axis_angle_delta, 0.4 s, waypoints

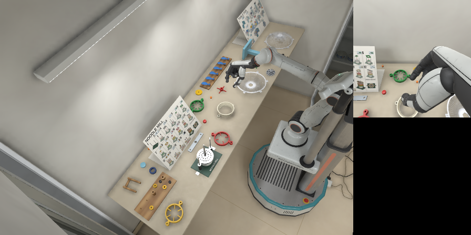R 529 14 329, 20 48 -85, 93 -38 1, 25, tips 22 34 176, 21 99 178, 9 62 106, -14 58 94, -30 55 84. Base. Camera 104 1074 1527, 41 -45 -80, -85 -50 -16

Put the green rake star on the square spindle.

position: -0.4 -12.8 0.0; rotation: 0.02 -0.02 -1.00 26.0; gripper: 2.5; thumb: 0.0 0.0 0.0; index: 0.0 0.0 0.0; middle: 0.0 0.0 0.0; ring: 0.0 0.0 -0.1; little: 0.0 0.0 0.0
base: 0.0 0.0 0.0
